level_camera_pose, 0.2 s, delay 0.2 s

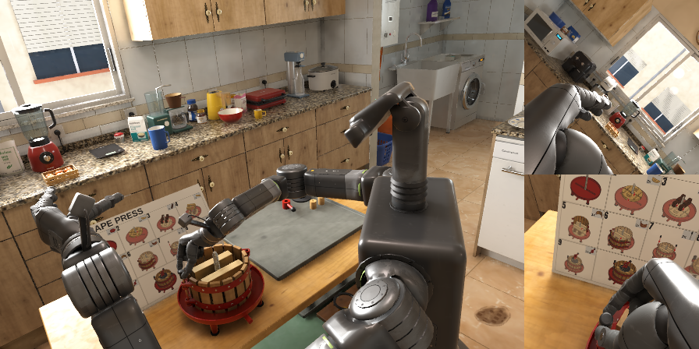R -279 623 793, -37 87 -33, -60 4 80, 4, tips 15 32 124, 16 58 125, 6 45 63, -10 43 56, -22 42 51. L -345 269 573, 1 -2 100, 99 16 0, 96, tips 15 12 123, 21 -106 124, 4 -106 125, -13 -107 122, -28 -104 102. Base. Camera 1622, -4 41 91, 100 10 0
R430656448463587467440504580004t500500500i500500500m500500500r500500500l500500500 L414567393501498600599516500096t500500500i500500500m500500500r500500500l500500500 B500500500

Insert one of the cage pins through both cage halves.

R430660448463587467440504580000t501511497i502490497l501499500
